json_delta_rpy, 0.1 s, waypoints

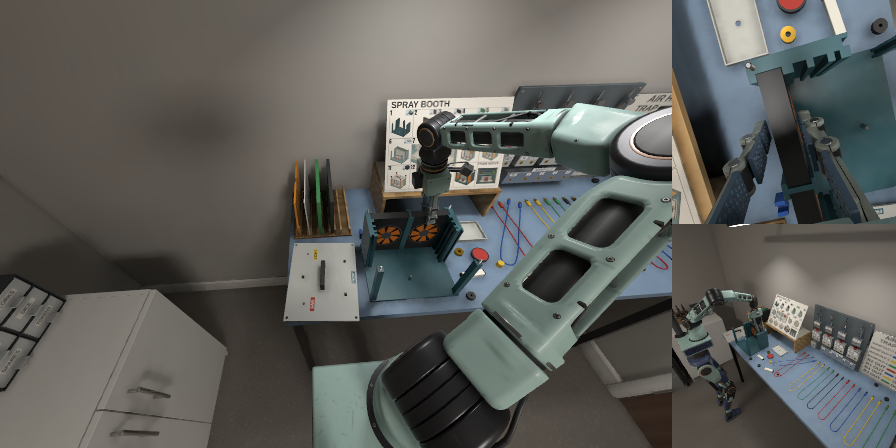R 502 -201 179, 0 -21 -98, -100 0 0, 35. Base. Head -5 49. Camera -2 129 728, 66 -5 -75, -8 -100 0

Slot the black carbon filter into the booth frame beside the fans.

{"arm": {"position": {"x": 1.0, "y": 1.9, "z": 11.6}, "rotation": {"roll": 0.5, "pitch": 0.3, "yaw": 0.1}}, "base": {"forward": 0.3, "left": 0.6, "turn_left": 0.0}, "head": {"pan": 0.2, "tilt": -0.1}}
